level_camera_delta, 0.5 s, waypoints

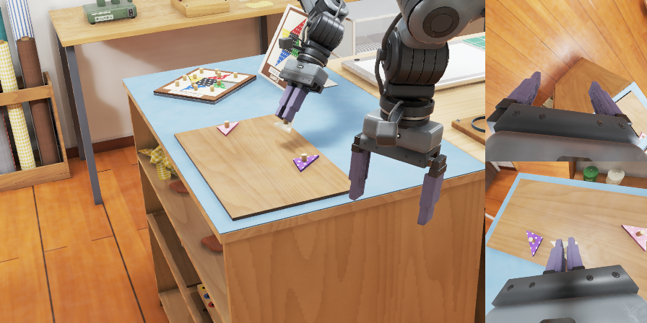R 54 569 1417, -50 73 -47, -70 -2 72, 11. L 172 474 831, -13 99 -2, -79 -9 61, 94. Base. Camera 653, -3 43 90, 100 7 0

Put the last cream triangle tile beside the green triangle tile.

R470501593497566501490 L500500500 B500500500
